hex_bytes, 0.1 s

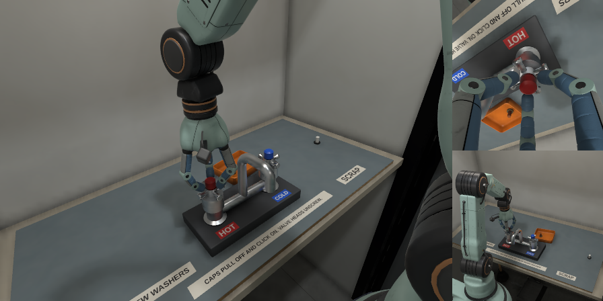R -56 305 393, 0 100 0, -91 0 42, 29, tips 0 -21 146, 20 12 147, -20 12 147. Base. Camera 456, -4 51 86, 100 8 0

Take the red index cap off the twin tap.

800800800800800800F8E8008118007E77EA8008257EA800800800800
